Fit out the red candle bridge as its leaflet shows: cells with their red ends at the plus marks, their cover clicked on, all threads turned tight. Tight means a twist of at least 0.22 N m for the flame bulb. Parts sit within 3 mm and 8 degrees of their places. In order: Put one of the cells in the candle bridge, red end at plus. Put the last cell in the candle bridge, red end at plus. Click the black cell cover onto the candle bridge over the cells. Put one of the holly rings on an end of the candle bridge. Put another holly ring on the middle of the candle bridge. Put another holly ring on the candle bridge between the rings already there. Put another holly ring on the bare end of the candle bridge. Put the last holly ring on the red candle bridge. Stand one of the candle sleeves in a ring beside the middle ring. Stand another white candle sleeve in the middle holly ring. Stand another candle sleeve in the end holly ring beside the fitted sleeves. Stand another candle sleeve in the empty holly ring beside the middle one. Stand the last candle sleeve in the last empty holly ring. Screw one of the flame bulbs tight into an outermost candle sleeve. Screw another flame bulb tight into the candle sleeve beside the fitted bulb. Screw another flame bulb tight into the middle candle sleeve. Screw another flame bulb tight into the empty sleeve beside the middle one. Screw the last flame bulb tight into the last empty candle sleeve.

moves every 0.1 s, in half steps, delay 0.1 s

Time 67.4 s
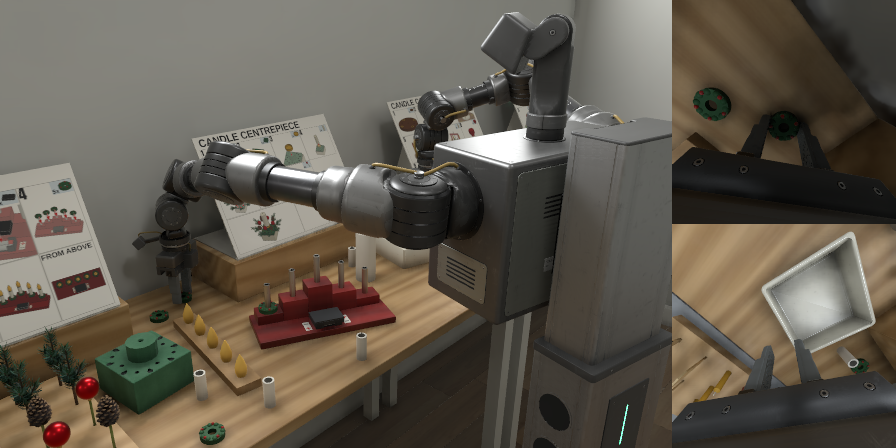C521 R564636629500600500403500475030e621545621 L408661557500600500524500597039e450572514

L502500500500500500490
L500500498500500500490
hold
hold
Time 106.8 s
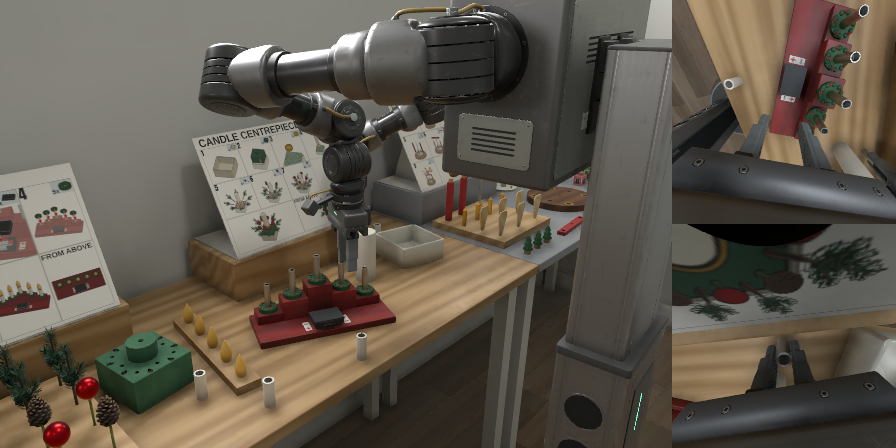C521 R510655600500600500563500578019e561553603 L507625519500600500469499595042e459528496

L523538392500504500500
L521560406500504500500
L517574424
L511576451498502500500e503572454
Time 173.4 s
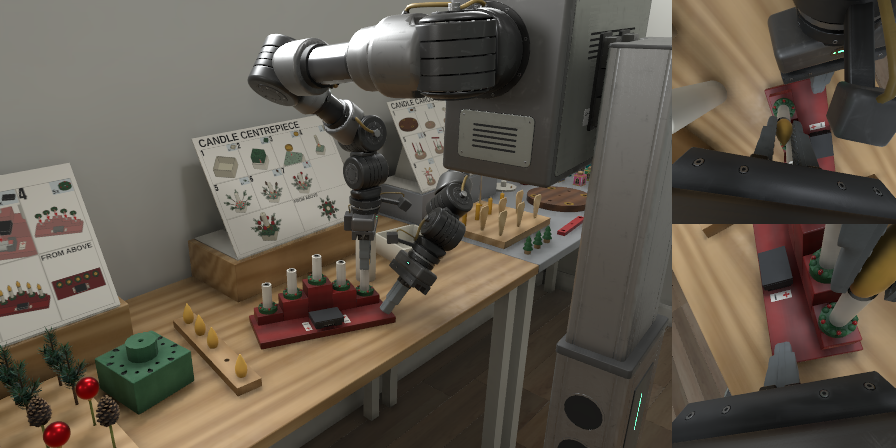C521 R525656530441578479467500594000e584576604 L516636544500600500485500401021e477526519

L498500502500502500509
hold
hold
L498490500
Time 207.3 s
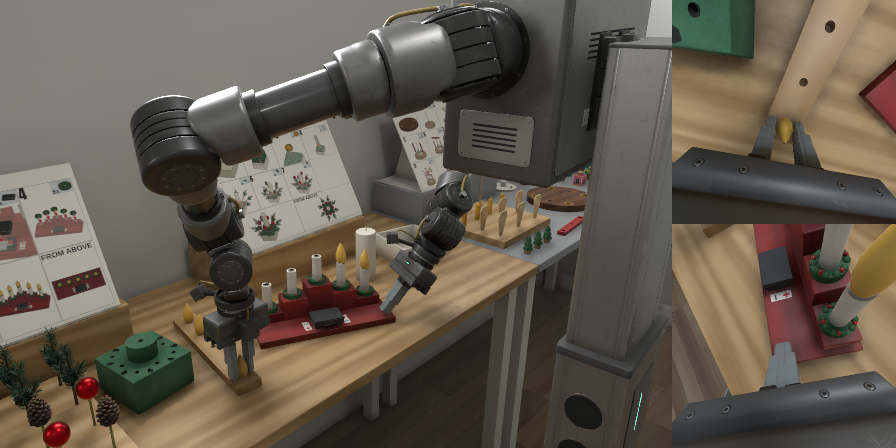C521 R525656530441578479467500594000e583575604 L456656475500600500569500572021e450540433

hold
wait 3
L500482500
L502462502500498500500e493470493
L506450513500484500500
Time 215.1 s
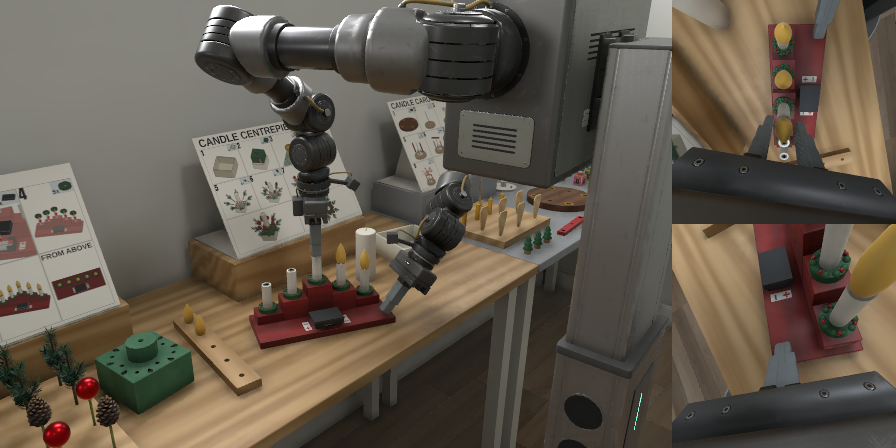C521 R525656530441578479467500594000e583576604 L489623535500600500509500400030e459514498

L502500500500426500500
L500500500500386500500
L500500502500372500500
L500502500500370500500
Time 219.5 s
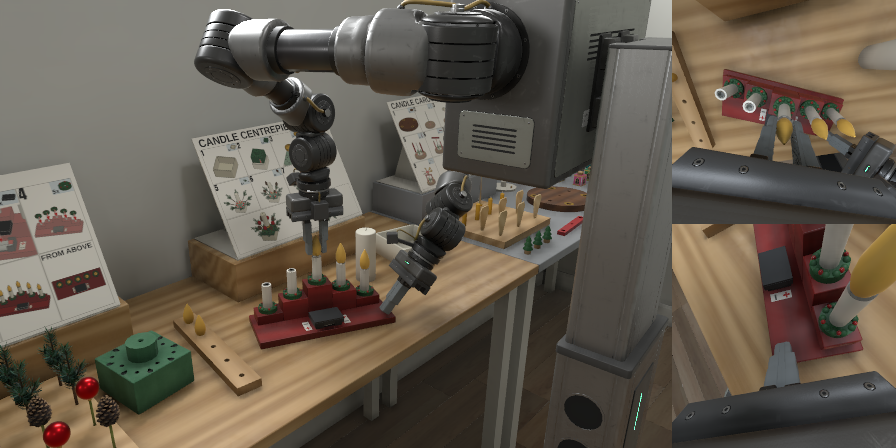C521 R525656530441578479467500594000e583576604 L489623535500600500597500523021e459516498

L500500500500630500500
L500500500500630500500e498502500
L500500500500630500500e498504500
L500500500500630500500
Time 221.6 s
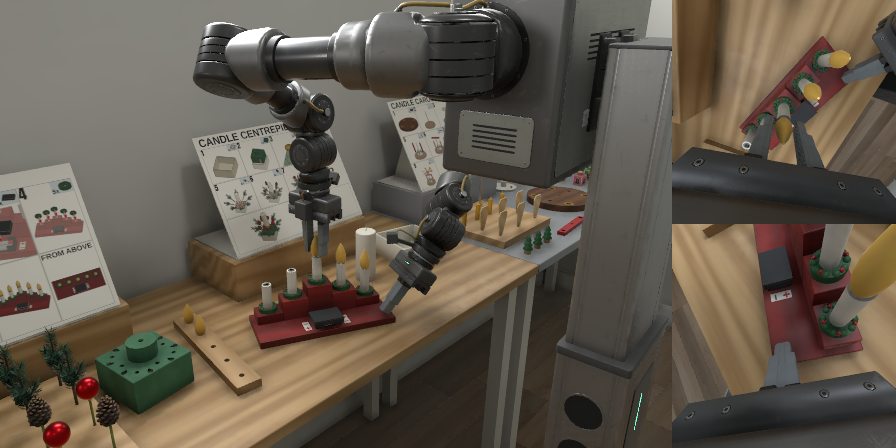C521 R525656530441578479467500594000e583576604 L490623535500600500583500444029e458521495

L500502500500368500500e499520494
L500500502500370500500
L500500502500370500500
L500500500500370500500
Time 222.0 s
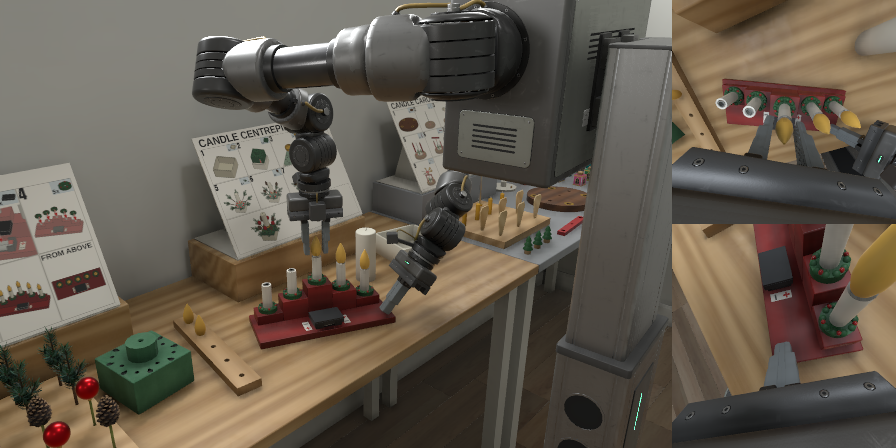C521 R525656530441578479467500594000e583576604 L489623535500600500591500540029e457526492

L500502500500368500500e499516494
L500502500500372500500e500500500
L500500500500370500500e500498500
L500500500500370500500e500500500
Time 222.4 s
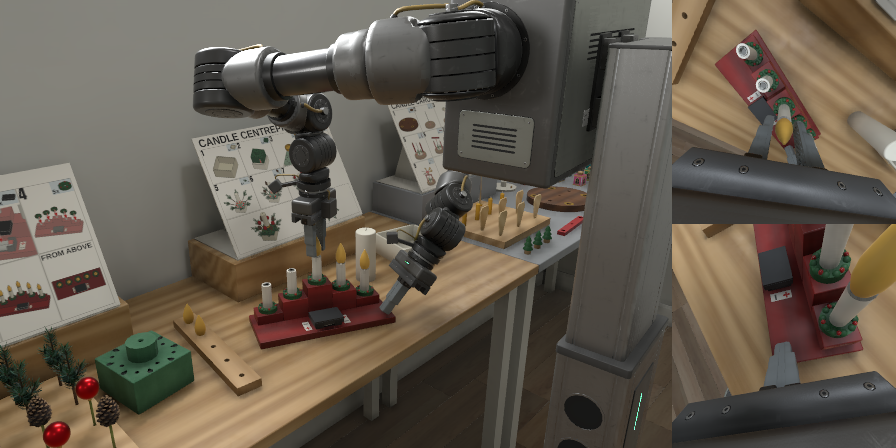C521 R525656530441578479467500594000e583575604 L489623535500600500525500597029e457528492

L498500500500370500500e500494502
L498502500500372500500
L500500502500370500500e500502500
L500500500500370500500e501494504
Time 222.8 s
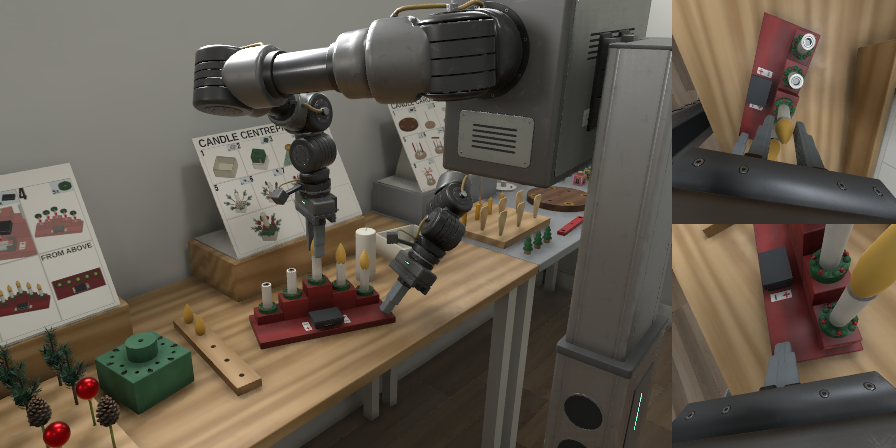C521 R525656530441578479467500594000e583576604 L489623535500600500439500580029e457528492

L500500500500372500500
L500500500500370500500e500500500
L498500500500370498500e500498500
L498500500500398500471
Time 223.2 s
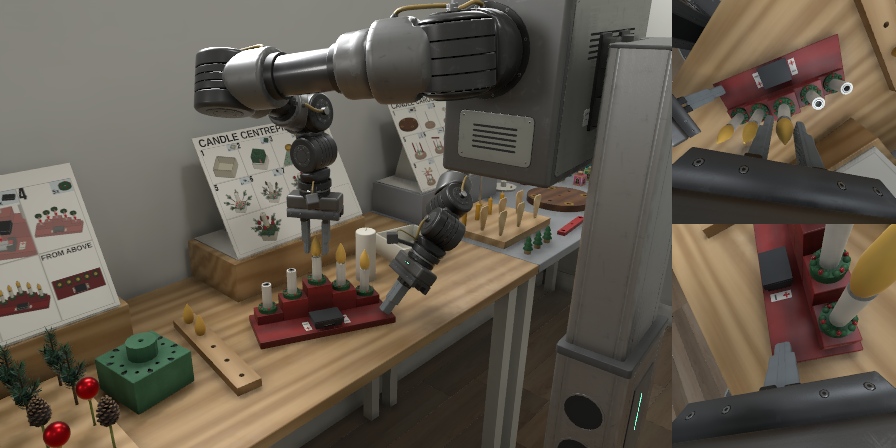C521 R525656530441578479467500594000e583576604 L490623535500600500401500513029e457528492

L500500500500446500500
hold
hold
L500500500500528500500
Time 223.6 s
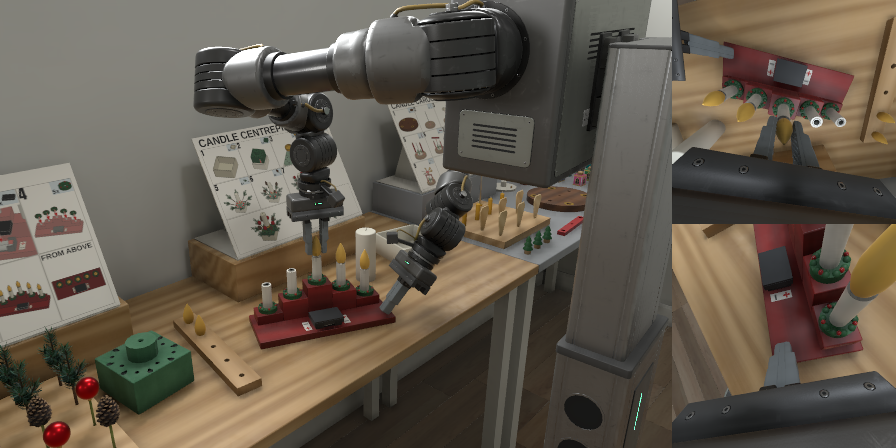C521 R525656530441578479467500594000e583576604 L489623535500600500406500467021e457528492

L500500500500576500500e501484506
L500502500500614500500
L500502500500626500500
L500502500500630500500e503476510
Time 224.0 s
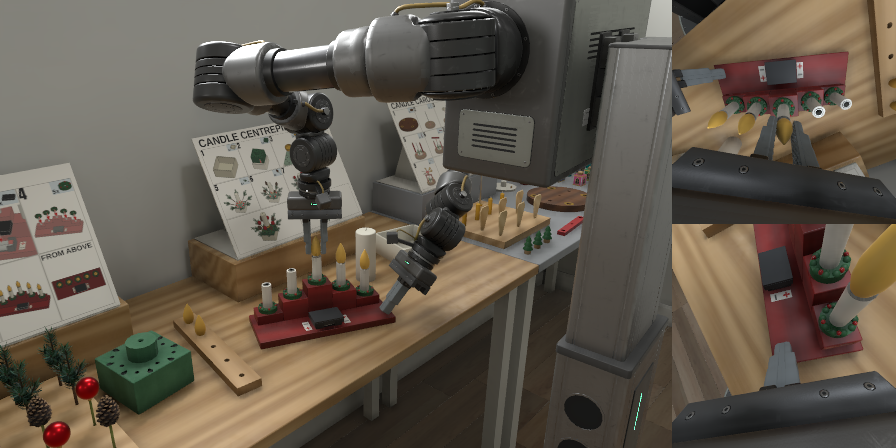C521 R525656530441578479467500594000e583575604 L489623535499600500400499510021e457526493

L500502500498630500500
L500502500498630500500
L500502500500630500500e505478511
L500502500500630500500
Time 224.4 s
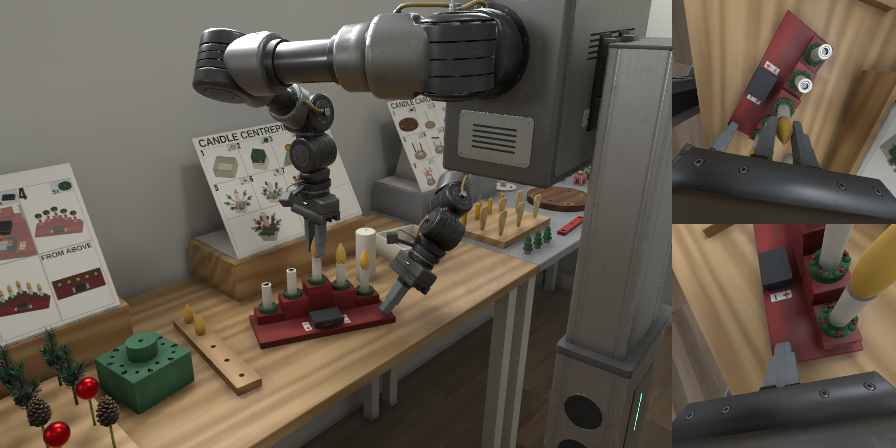C521 R525656530441578479467500594000e583576604 L489623535500600500446500584021e457522495

L500502500498628500500
Re500502498 L500502500498630500500e508476515
L500502500500630500500
L500502500500630500500e503496507
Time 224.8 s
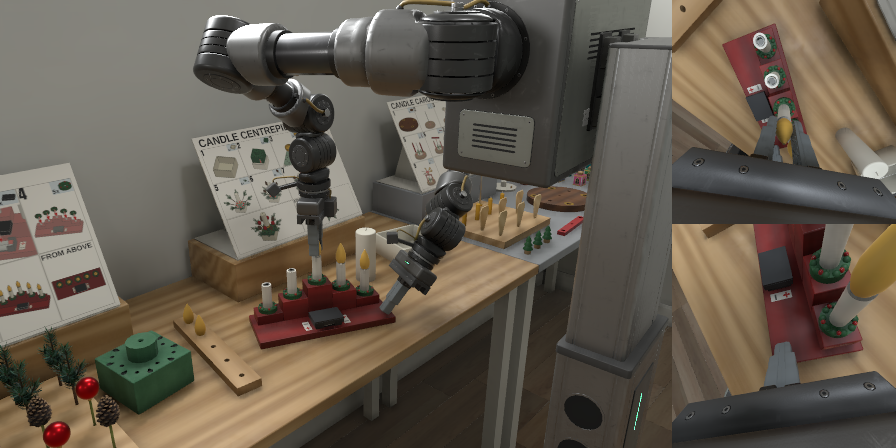C521 R525656530441578479467500594000e583576604 L489623535500600500532500595021e458517497

L500502500500628502500
L500502500500630500500e500504502
L500502500500632500500e500502502
L500502500500632502500
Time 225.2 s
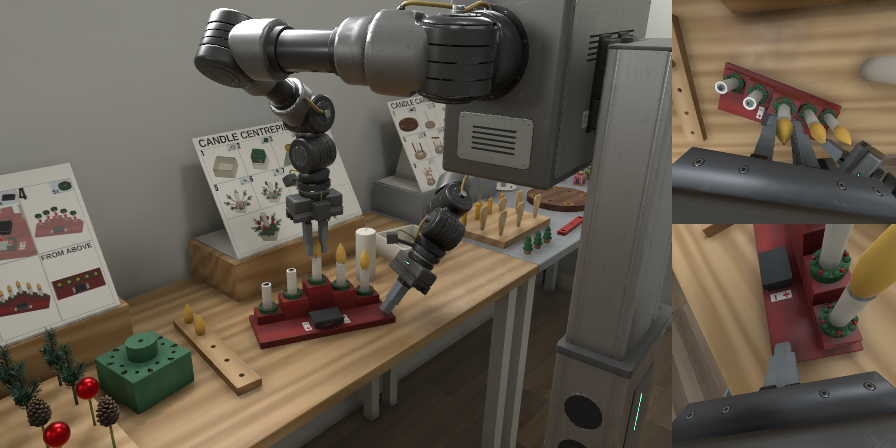C521 R525656530441578479467500594000e583576604 L489623535500600500594500534021e459515498

Re501502496 L500502500500630502500e500504500
L500502500500630500500
Re501500496 L500502500500630500500e497508495
L500502500500630500500
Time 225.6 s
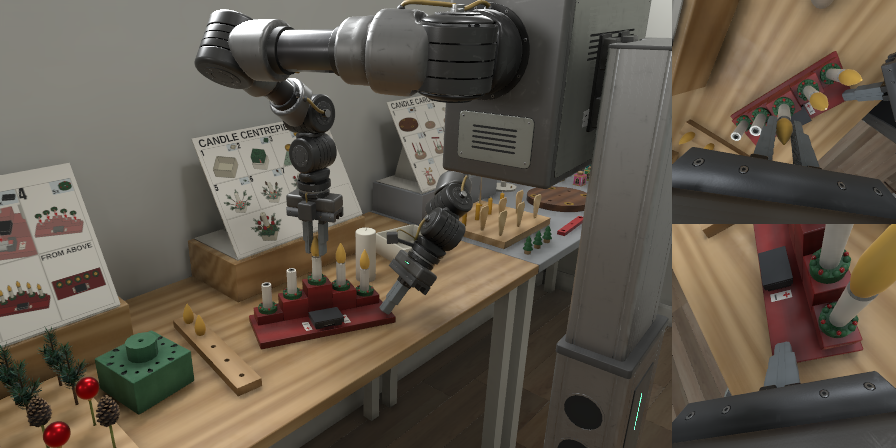C521 R525656530441578479467500594000e584576604 L490623535500600500579500438021e459516498

L498502500500630500500e500500502
Re502504498 L498502500500602500500e497508495
L498500500500556500500
hold
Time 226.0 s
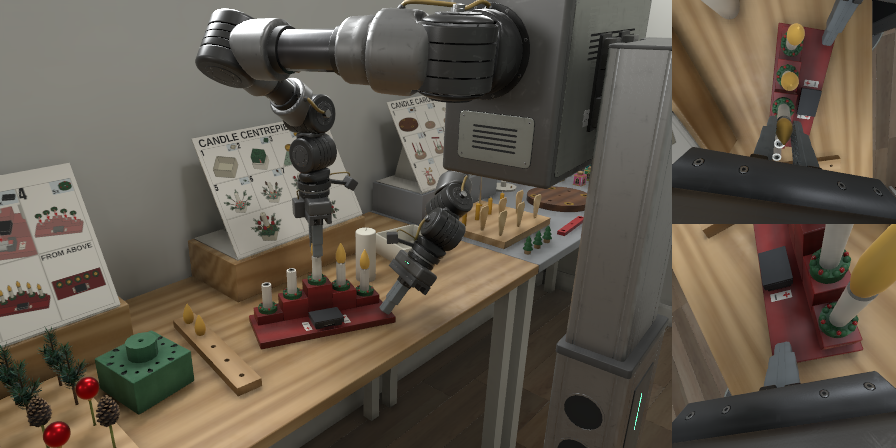C521 R525656530441578479467500594000e584576604 L490623535500600500513500401021e459516498

hold
hold
L498500500502500500510
L498500500502500500508
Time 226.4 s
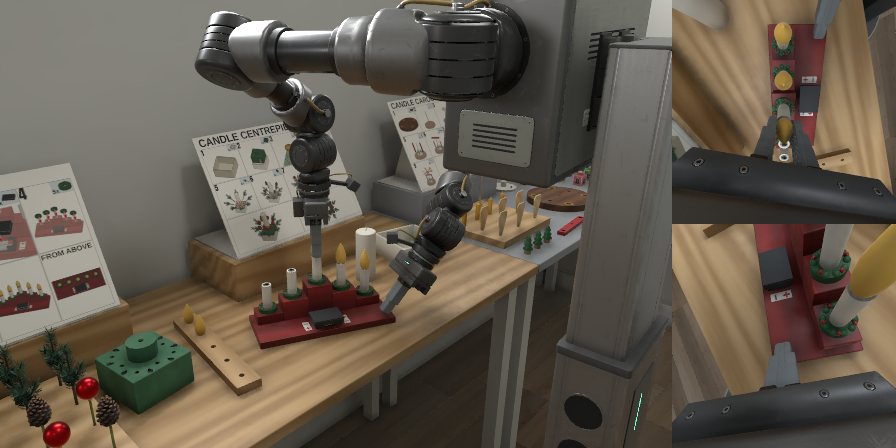C521 R525656530441578479467500594000e584576604 L490623535500600500509500400021e459517498

hold
hold
L500500502500472500500
L500502500500426500500
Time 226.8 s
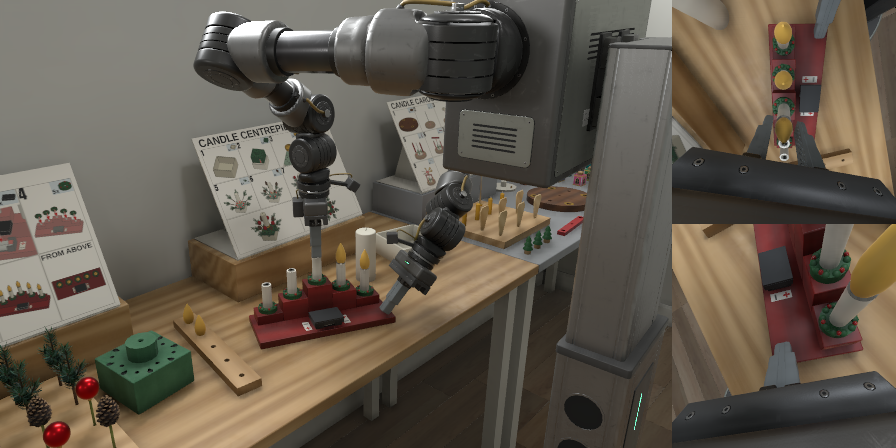C521 R525656530441578479467500594000e584576604 L489623535500600500516500401031e459517497

L500502500500388500500
L500500500500372500500
L500500502500368500500
L500500502500370500500
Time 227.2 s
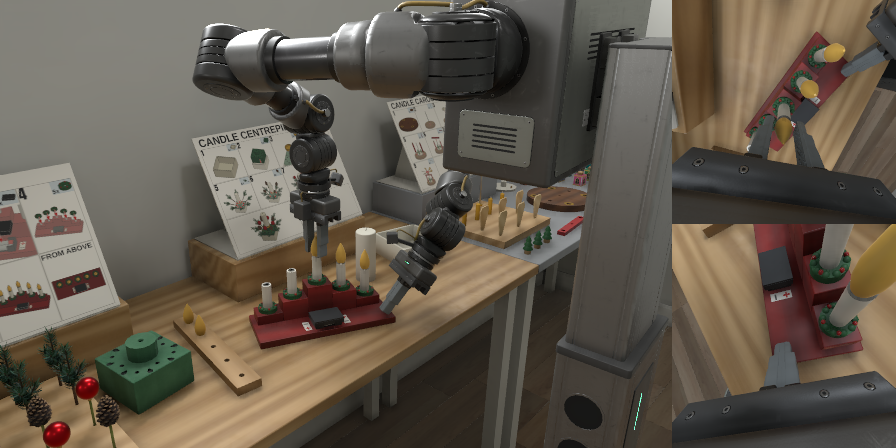C521 R525656530441578479467500594000e584576604 L489623535500600500583500444029e457522495

L500502500500370500500e497518492
L500500500500372500500
L500500500500370500500
L500500502500370500500
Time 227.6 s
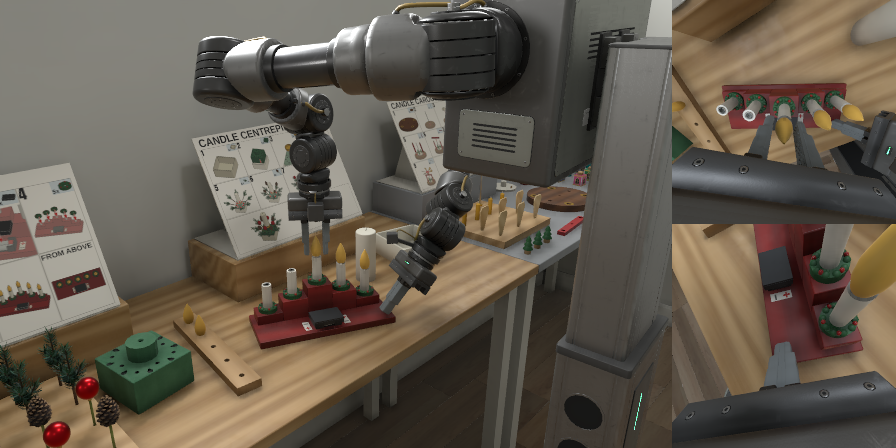C521 R525656530441578479467500594000e584576604 L490623535500600500595500531029e457526493

L498502500500372500500
L498502500500372500500e500502500
Re492498497 L500502500500370500500
L500500502500370500500e500502500
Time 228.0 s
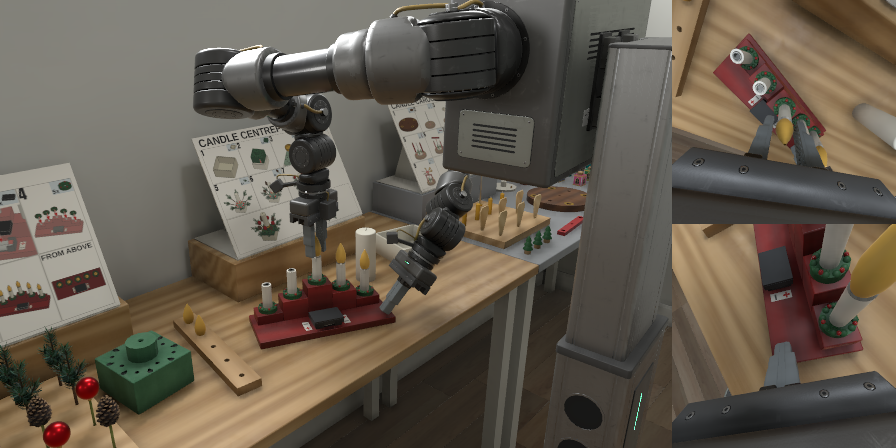C521 R525656530441578479467500594000e583576604 L489623535500600500535500594029e457528492

L500500500500372500500e500500500
L498500500500372500500e500494502
L500500500500370500500
L500500500500370500500e502500502
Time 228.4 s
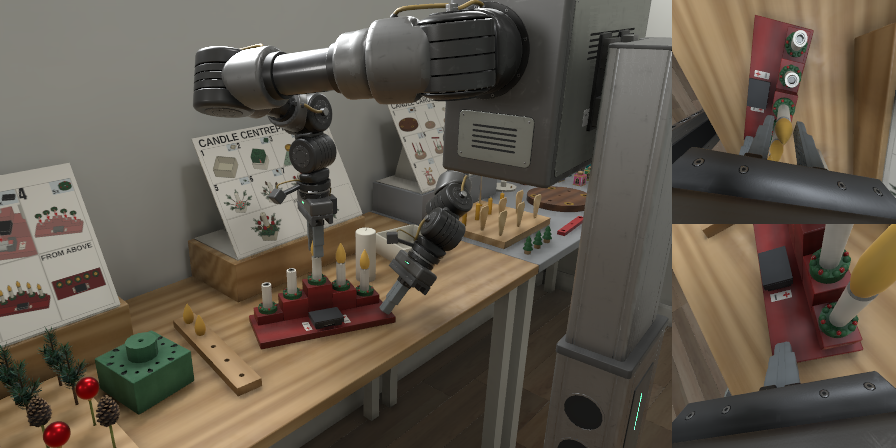C521 R525656530441578479467500594000e583575604 L489623535500600500449500586029e457529492

L500500500500370500500e500498500
L500500502500370500500e500500500
L500502500500370500500e500496502
L498500500500370500500
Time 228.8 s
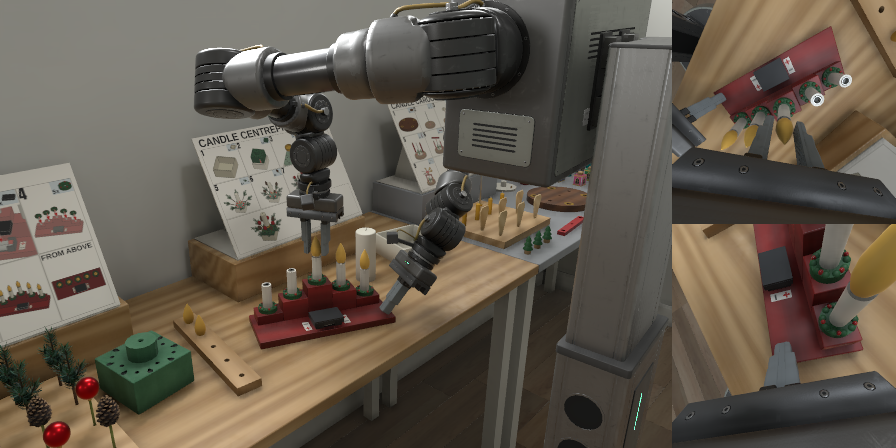C521 R525656530441578479467500594000e583575604 L490623535500600500403500524029e457529492

L498500500500398500471e498500498
L500500500500444498500
L500500500
L500500500500498500500
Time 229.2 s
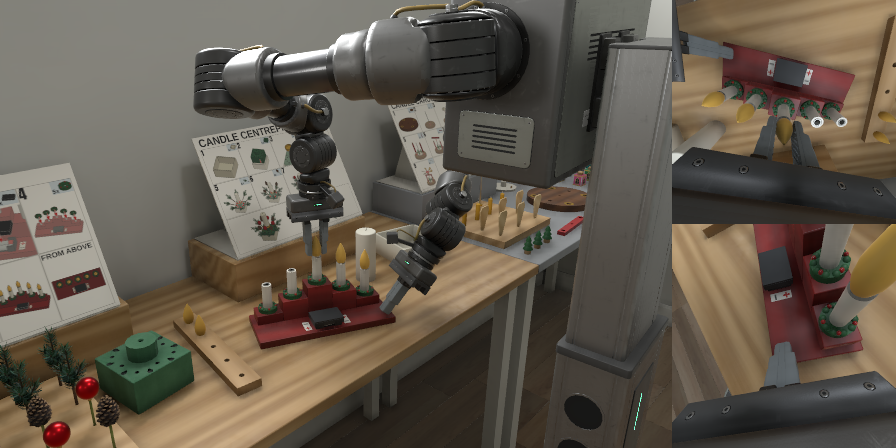C521 R525656530441578479467500594000e583575604 L489623535500600500406500467021e457529492

L500500500500528500500
L500500500500576500500
L500500500500612500500
L500500500500628500500e503478510
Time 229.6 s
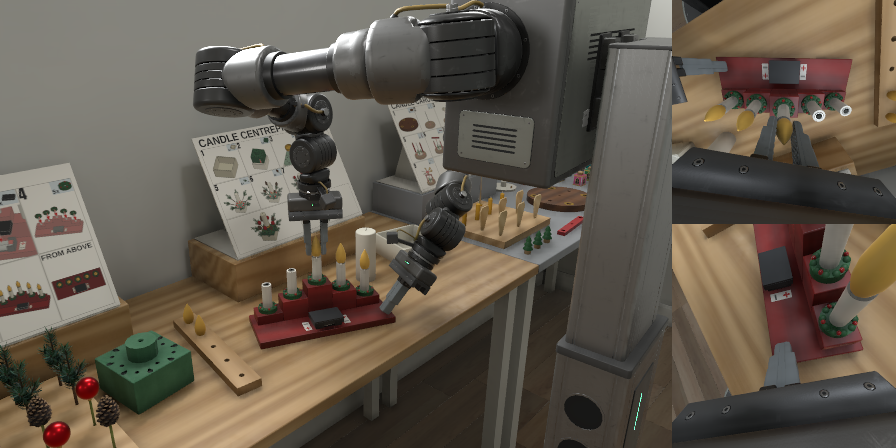C521 R525656530441578479467500594000e583575604 L489623535500600500400500510021e457527492

L500500500500630500500
L500500500500630500500
L500500500498628500500e504474513
L500500500500628500500
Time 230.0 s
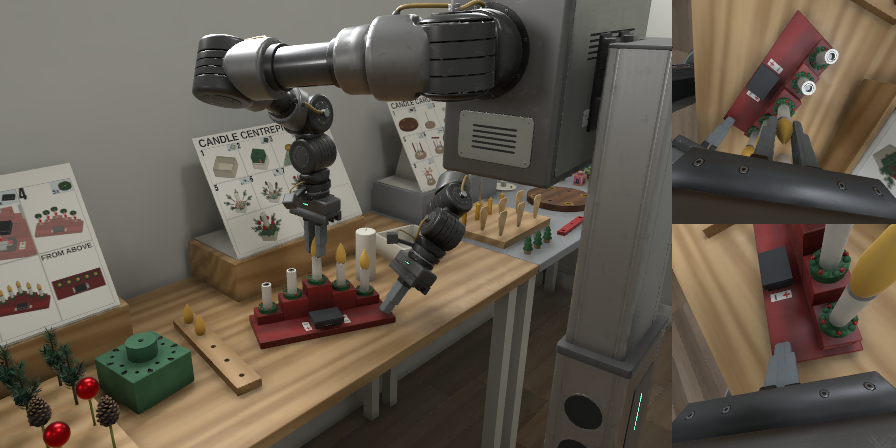C521 R525656530441578479467500594000e583575604 L489623535500600500446500584021e457523494

L500500500500630500500
L500500500500632500500e506478513
L500500500500630500500
L500500500500630500500e510474518
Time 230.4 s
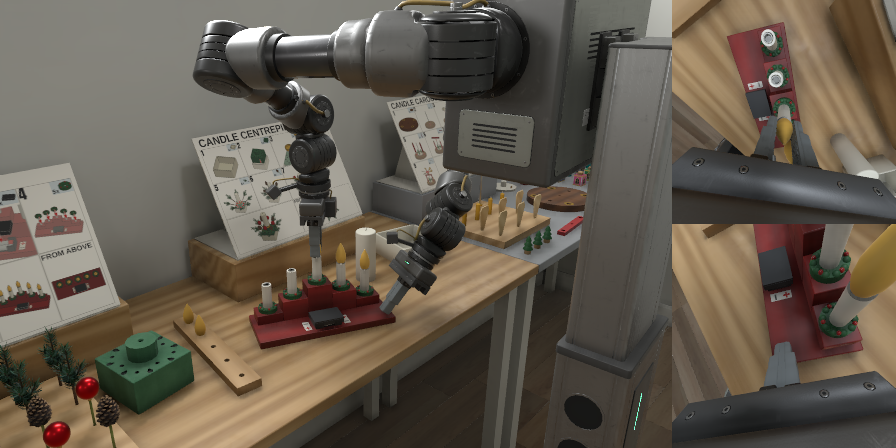C521 R525656530441578479467500594000e583575604 L489624535500600500533500595020e458518497

Re500504498 L500500500500628500500e505490509
L500500500500630500500
L500500500500630500500e501496504
Re500504498 L500500500500630500500e500502500
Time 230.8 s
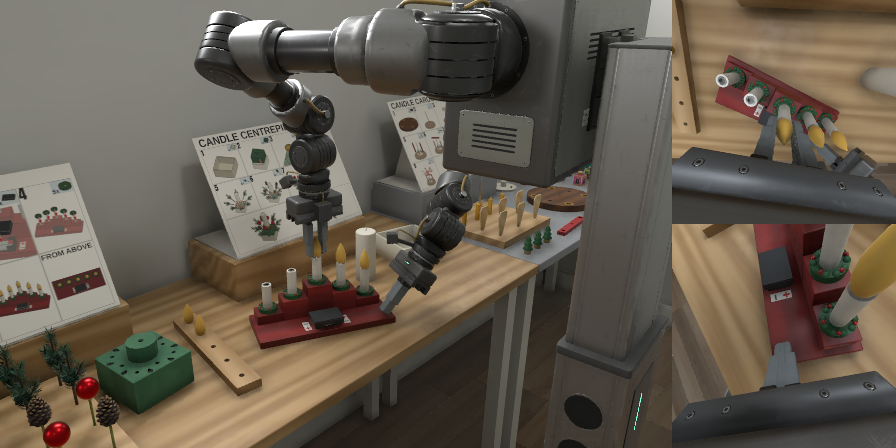C521 R525656530441578479467500594000e583575604 L489624535500600500590500544020e459516498

L500500500500630500500
Re501502494 L500500500500630500500e498506498
L500500500500628500500
Re499502496 L500500500500630500500e500500500
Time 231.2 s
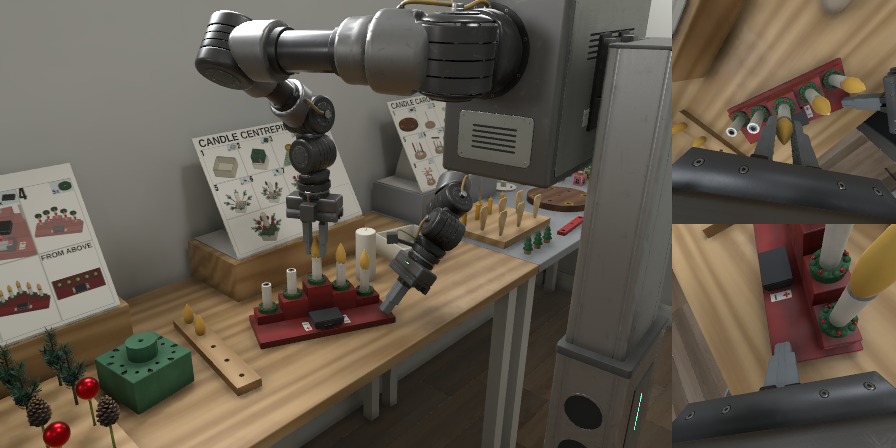C521 R525656530441578479467500594000e583576604 L489624535500600500585500448021e459516498

Re500502498 L500500500500632500500e500500500
L500500500500632500500
L500500500500606500500
L500500500500560500500
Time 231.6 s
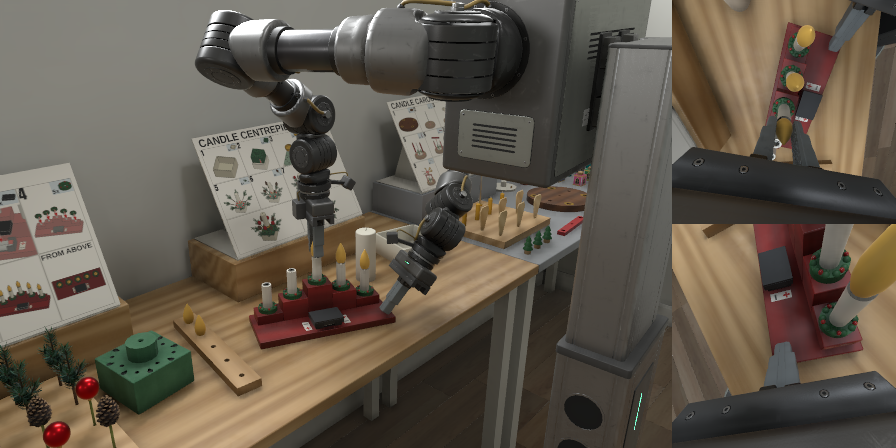C521 R525656530441578479467500594000e583575604 L490624535500600500519500402021e459515499

hold
hold
hold
L498500500500516500500
